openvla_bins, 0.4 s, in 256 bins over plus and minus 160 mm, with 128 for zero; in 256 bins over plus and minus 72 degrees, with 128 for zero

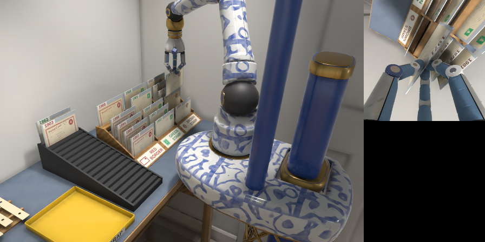R -31 -222 1343, -1 86 50, -87 -26 42, 0, tips 0 -8 147, 6 5 146, -6 5 146. Base. Camera 704, 3 -88 -47

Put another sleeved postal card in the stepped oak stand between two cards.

139 176 159 128 128 127 0 128 128 128 128 128 128 128 128 128 128 128 128
